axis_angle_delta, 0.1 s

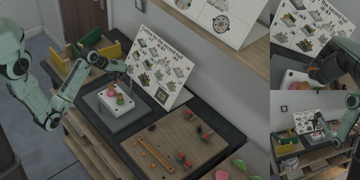R 590 -20 150, 6 -4 -100, 88 -47 7, 1, tips 19 41 149, 21 69 151, 8 54 76, -14 52 67. Camera -315 -942 1434, 51 46 -73, 67 -75 0

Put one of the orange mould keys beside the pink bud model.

position: 0.7 3.1 -2.4; rotation: 0.18 -0.21 0.96 1.8; gripper: 0.0; thumb: 0.1 0.8 -0.2; index: 0.1 -0.8 -0.2; middle: 0.0 0.0 0.0; ring: 0.0 -0.1 0.0
